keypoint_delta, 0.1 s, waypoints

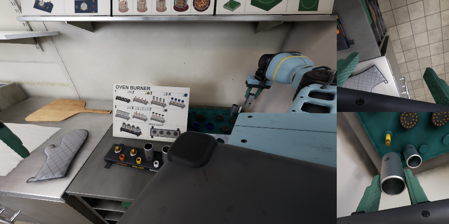R 496 354 647, 5 99 16, -97 1 26, 38. L -314 196 94, 0 100 0, -57 0 -82, 110. Base. Head -55 36. Camera 536, 0 59 81, 100 0 0

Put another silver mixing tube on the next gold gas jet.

R464460482489500503507500497 L500500500500500500500499500 B500500500 E505500
